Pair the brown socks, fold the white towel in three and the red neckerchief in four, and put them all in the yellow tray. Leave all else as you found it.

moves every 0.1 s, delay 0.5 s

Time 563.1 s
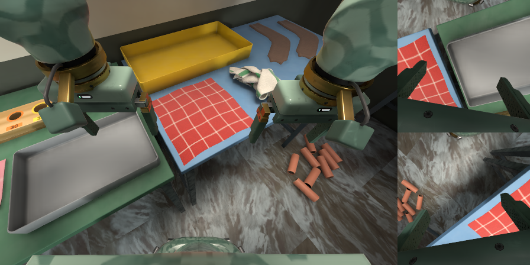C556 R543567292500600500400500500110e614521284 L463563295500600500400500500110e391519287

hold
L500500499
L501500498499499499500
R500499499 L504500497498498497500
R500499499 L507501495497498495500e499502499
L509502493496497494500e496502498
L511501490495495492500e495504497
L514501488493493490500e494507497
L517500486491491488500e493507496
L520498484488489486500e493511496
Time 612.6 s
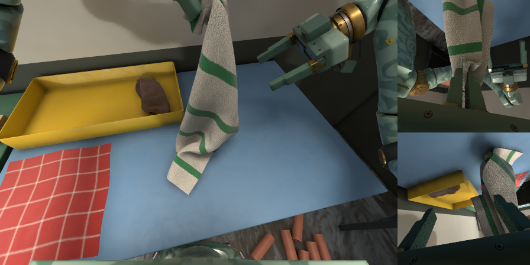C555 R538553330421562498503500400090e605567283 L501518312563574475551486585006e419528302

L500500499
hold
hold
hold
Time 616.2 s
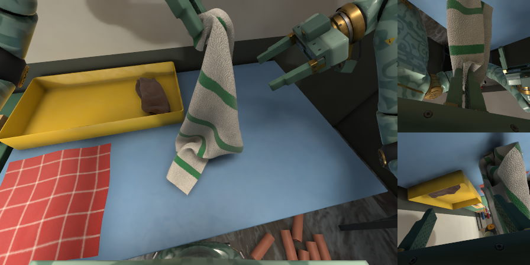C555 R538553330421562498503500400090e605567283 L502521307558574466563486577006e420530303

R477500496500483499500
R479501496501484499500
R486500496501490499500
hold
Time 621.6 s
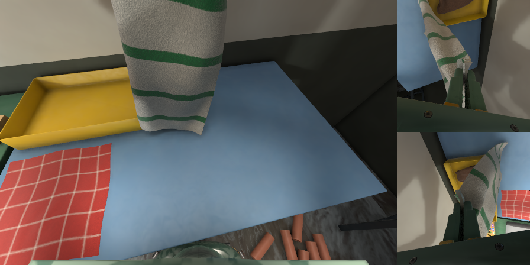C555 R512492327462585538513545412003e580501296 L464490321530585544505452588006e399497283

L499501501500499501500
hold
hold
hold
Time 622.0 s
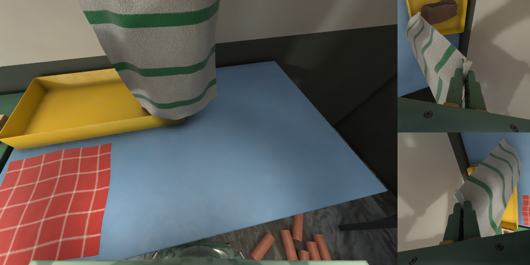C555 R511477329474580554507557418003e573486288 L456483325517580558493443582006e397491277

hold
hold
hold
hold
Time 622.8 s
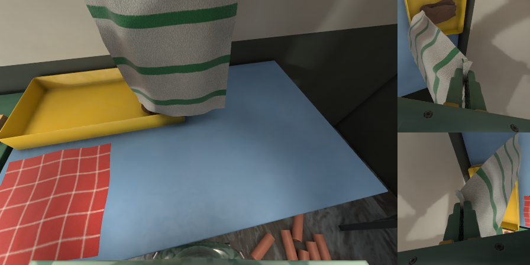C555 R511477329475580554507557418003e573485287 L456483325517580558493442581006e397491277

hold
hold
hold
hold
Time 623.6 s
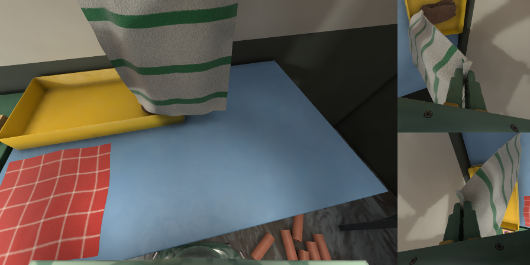C555 R511477329475580554507557418003e573485287 L456483325517580558493442581006e397491277

hold
hold
hold
hold
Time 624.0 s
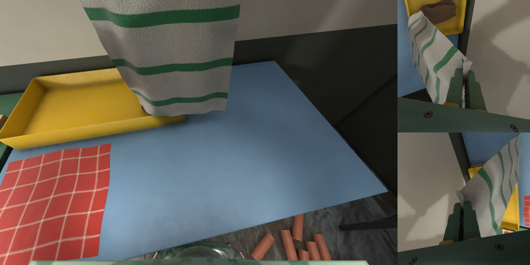C555 R511477329475580554507557418003e573485287 L456483325517580558493442581006e397491277

hold
hold
hold
hold
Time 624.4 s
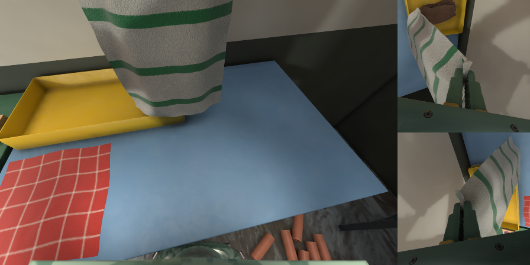C555 R511477329475580554507557418003e573485287 L456483325517580558493442581006e397491277

hold
hold
hold
hold
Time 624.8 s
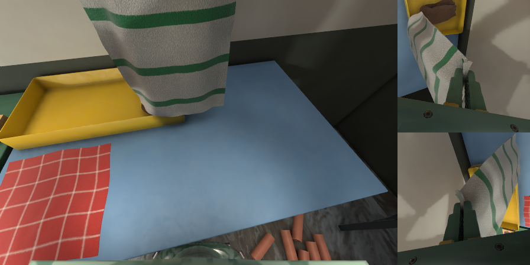C555 R511477329475580554507557418003e573485287 L456483325517580558493442581006e397491277

hold
hold
hold
hold
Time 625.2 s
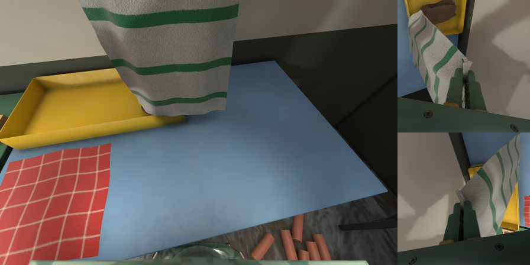C555 R511477329475580554507557418003e573485287 L456483325517580558493442581006e397491277

hold
hold
hold
hold
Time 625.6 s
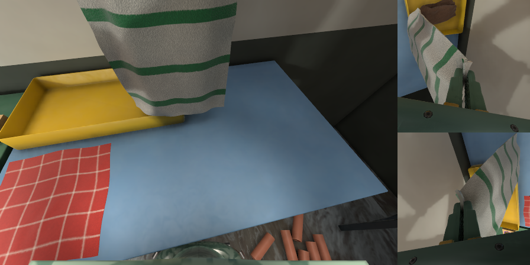C555 R511477329475580554507557418003e573485287 L456483325517580558493442581006e397491277

hold
hold
hold
hold
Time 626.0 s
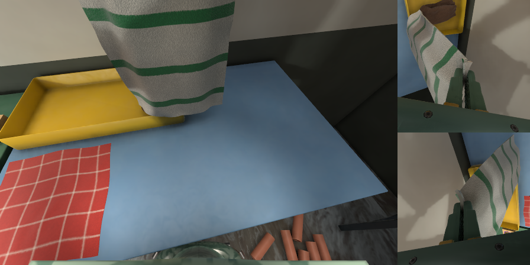C555 R511477329475580554507557418003e573485287 L456483325517580558493442581006e397491277

hold
hold
hold
hold
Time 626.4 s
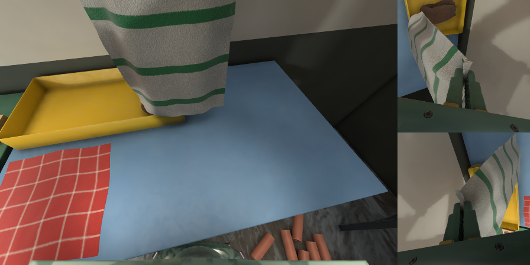C555 R511477329475580554507557418003e573485287 L456483325517580558493442581006e397491277

hold
hold
hold
hold
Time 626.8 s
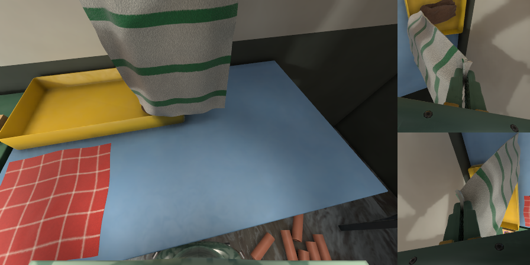C555 R511477329475580554507557418003e573485287 L456483325517580558493442581006e397491277

hold
hold
hold
hold
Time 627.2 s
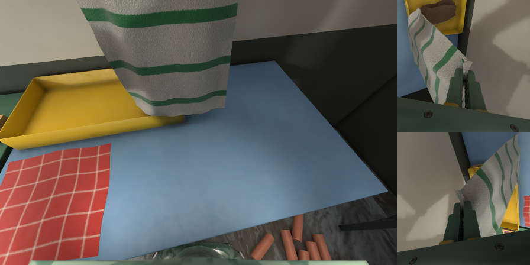C555 R511477329475580554507557418003e573485287 L456483325517580558493442581006e397491277

hold
hold
hold
hold
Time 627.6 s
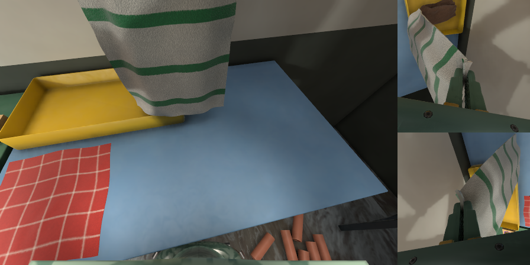C555 R511477329475580554507557418003e573485287 L456483325517580558493442581006e397491277

hold
hold
B499504501
B497512503
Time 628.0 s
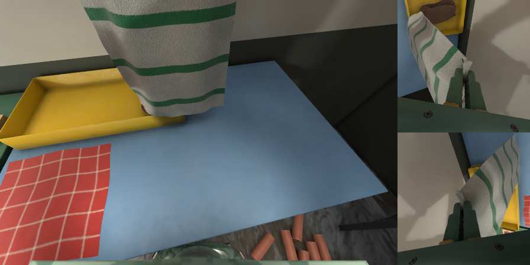C555 R511477329475580554507557418003e573485287 L456483325517580558493442581006e397491277

R502499500 B495521506
B493530508
B491537510
B490543512
B488548513
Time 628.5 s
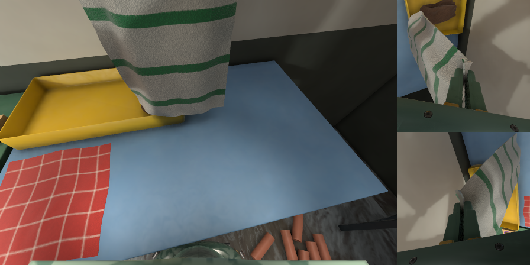C555 R511477329474580554507557418003e572485287 L456483325517580558493442581006e397491277

B487552514
B487553515
B487553515
B488550514
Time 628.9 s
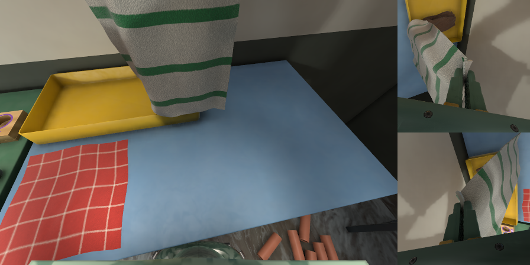C555 R511477329474580554507557418003e572485287 L456483325517580558493442581006e397491277

B488547513
B490541511
L499500500 B492536509
B494528507
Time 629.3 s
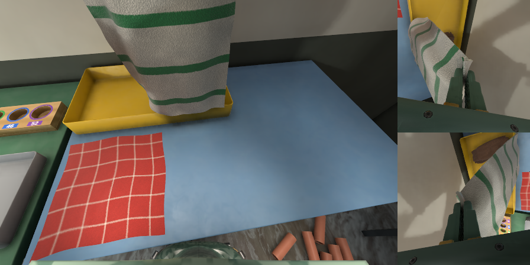C555 R511477329475580554507557418003e572485287 L456483325517580558493442581006e397491277

B495519505
B497509503
hold
hold
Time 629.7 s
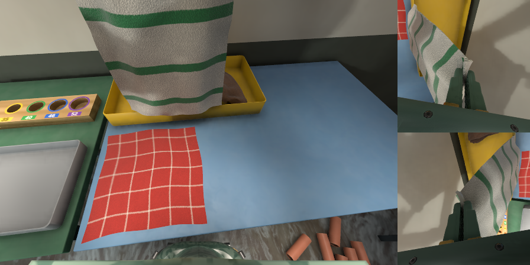C555 R511477329475580554507557418003e573485287 L456483325517580558493442581006e398491277

hold
hold
hold
hold
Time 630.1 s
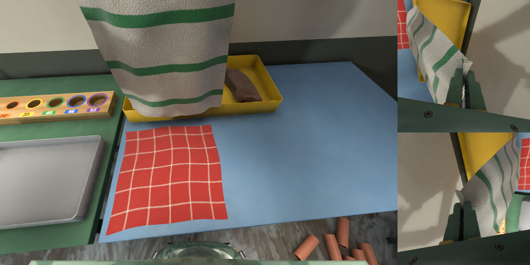C555 R511477329475580554507557418003e573485287 L456483325517580558493442581006e398491277

hold
hold
hold
R500499499 L500499499500500500500
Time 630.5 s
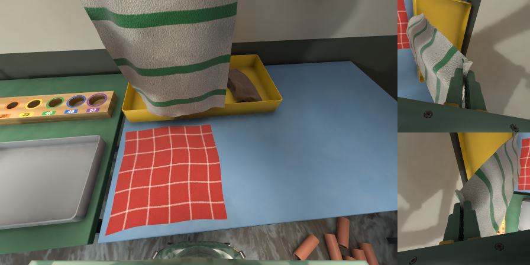C555 R511477329475580554507557418003e573485287 L456483325517580558493442581006e397491277

hold
hold
hold
hold
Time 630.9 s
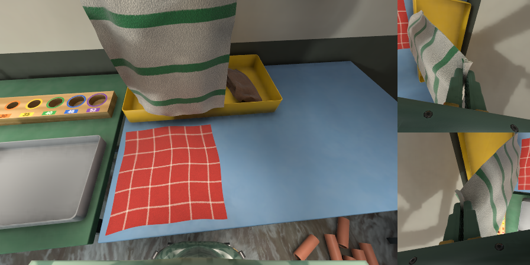C555 R511477329475580554507557418003e573485287 L456483325517580558493442581006e397491277

hold
hold
hold
hold
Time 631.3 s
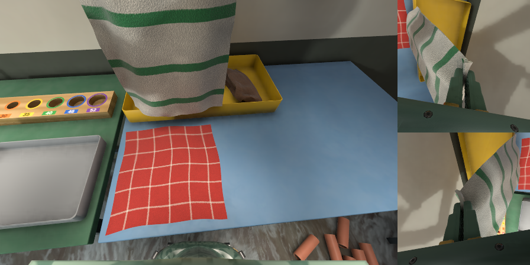C555 R511476329475580554507557418003e572485287 L456483325517580558493442581006e397491277

hold
hold
hold
hold
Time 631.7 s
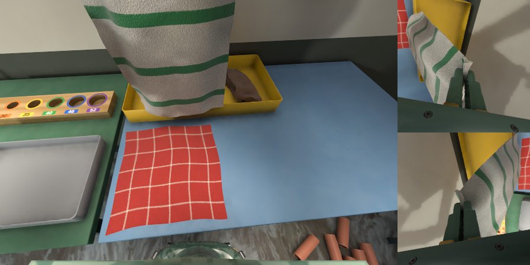C555 R511476329475580554507557418003e572485287 L456483325517580558493442581006e397491277

hold
hold
hold
hold
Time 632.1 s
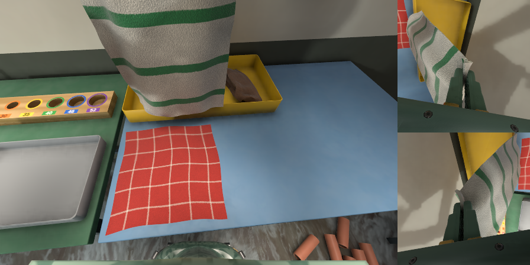C555 R511476329475580554507557418003e572485287 L456483325517580558493442581006e397491277

hold
hold
hold
hold
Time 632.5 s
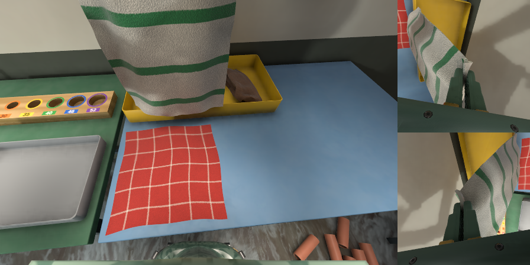C555 R511476329475580554507557418003e572485287 L456483325517580558493442581006e397491277

hold
hold
hold
hold
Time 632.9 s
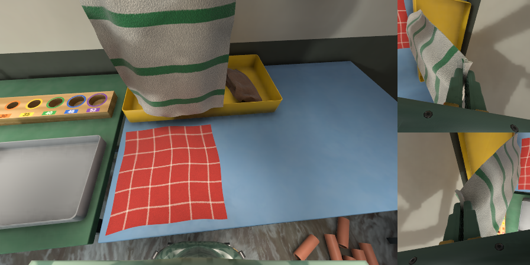C555 R511476329475580554507557418003e572485287 L456483325517580558493442581006e397491277

R503499519502500500500 L499500518502500500500
R503498538504500501500 L499498537504500501500
R503499549505500501500 L498499549505500501500
R504499549506500500500 L498499550506499501500
R504499546507500500500 L497500547506499501500
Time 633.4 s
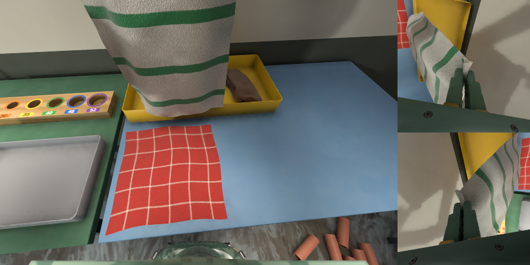C555 R511476329475580554507557418003e572485287 L456483325517580558493442581006e397491277

R503501546507500501500 L496501546507499501500
R503505547508501501500 L496505546508499501500e518521521
R503509545509501501500 L495509545509499501500e515524520
R502511542511501501500 L495512542510499501500
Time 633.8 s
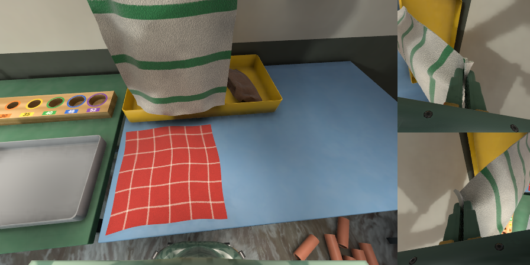C555 R511476341474578557507560420003e567488290 L456482337517578561494439579006e402494282

R501513540511500501500 L494514540511499501500
R500516540511500500500 L494517539511499501500
R500519537510500500500 L494519535510499501500
R502524518503500500500 L495524517503499501500
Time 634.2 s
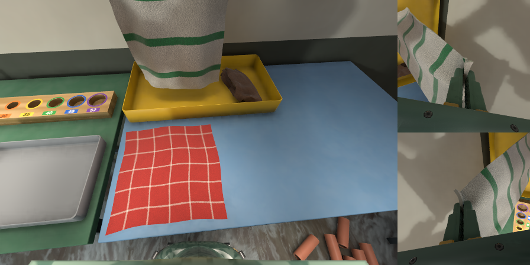C555 R511476360473573563506567426003e558492293 L456482356516572567495433574006e410500291

R505529496495501500500 L497529495495499500500
R506531479490501500500 L499532479490499500500
R506533471489500499500 L500534471489499500500
R507535467488500499500 L501535466488500500500
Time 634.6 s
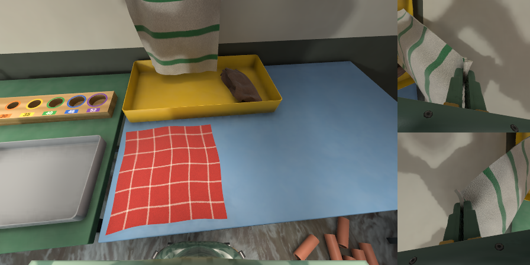C555 R510482377473563573506576436003e556498297 L455488373516563576495423564006e414510297

R507536463488500499500 L501535462487500499500
R507535461487500499500 L500535460487500499500
R507535461487500498500 L501536460487500500500
R507537462487500498500 L501538461486500500500
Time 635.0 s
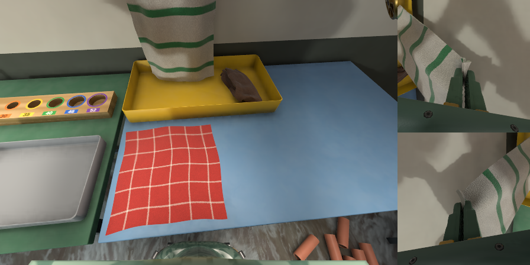C555 R510493378473565571505575434003e560506300 L454499374516565575495425566006e410517298

R507538468488500499500 L500538467487500500500
R505538491 L499538490
R502540515498500500500 L497538515499500501500
R500539532502500500500 L495538532502499501500
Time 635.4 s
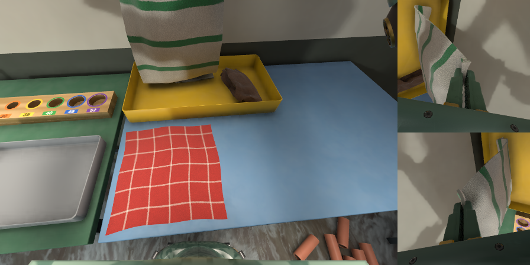C555 R511506364474575560506564423003e570515302 L456513360517575564494436577006e401521294

R500537536504500500500 L494535536504499501500
R500535536505500500500 L494533536505499501500
R500534537505501501500 L494533536505500501500e511534505
R500535538505501501500 L494534537505500501500
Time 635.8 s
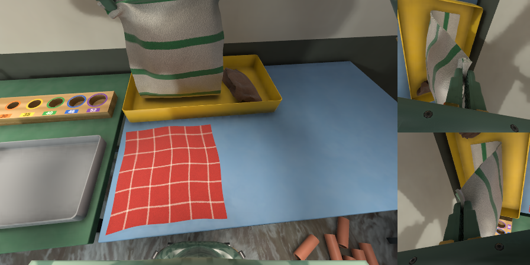C555 R512521353475583550507553415003e578520303 L456528349517583553494447585006e395525291

R500536538505500500500 L494534538505499501500
R500535537506500500500 L495532537505499501500
R500535536506501500500 L495533537505499501500
R500536536505501501500 L494534536506499500500
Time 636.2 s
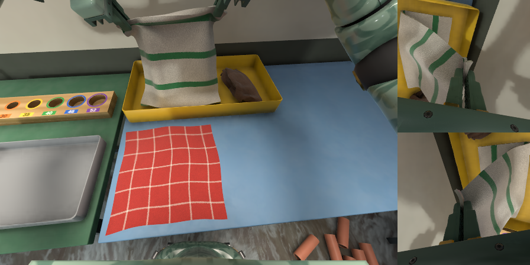C555 R511536367475581553507556418003e574533304 L455542362517581557494443582006e398538293

R500536532504500500500 L494534532505499500500
R502536509501500500500 L496532509500500501500
R504533483496500500500 L499530483495500501500
R507530465492500499500 L501525464492499500500
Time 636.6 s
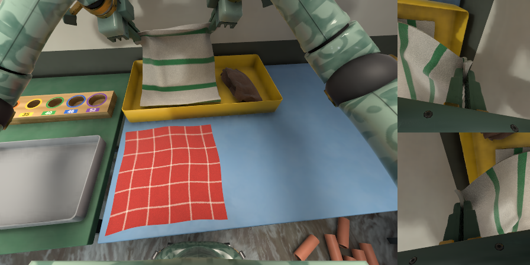C555 R510550382474577558507561421003e568542305 L454555378516577561494439579006e404549295

R507528459490500499500 L501523458490499499500
R506528457489500499500 L501523458489500499500
R506527457489500499500 L502522459490500500500
R507525460491500499500 L501521463491500500500
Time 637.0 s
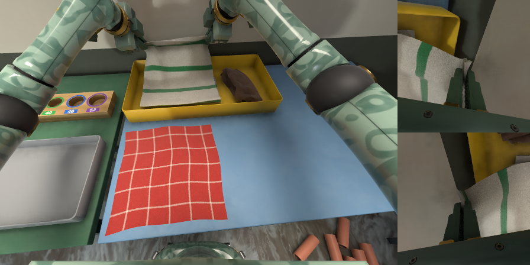C555 R509565393474575561507564424003e563547304 L453569389516575564494435576006e408555295

R506524464493500499500 L501520468492500500500
R506524466494500499500 L500520472493500500500
R505523466494500499500 L500520474494500500500
R506523466494500499500 L500520474494500500500
